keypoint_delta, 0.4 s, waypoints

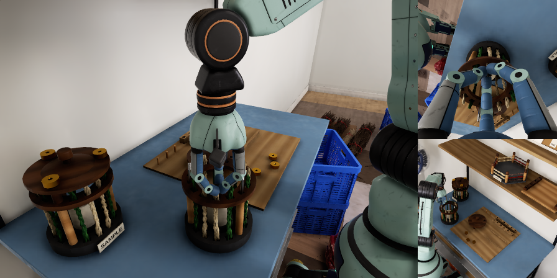R 17 289 367, 3 100 1, -85 2 52, 3, tips 0 -7 146, 11 0 146, -9 3 146. Base. Camera 1258, 0 47 88, 100 0 0

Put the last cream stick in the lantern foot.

R498507498494500502503499499t500500500i499500500m500500500 B500500500
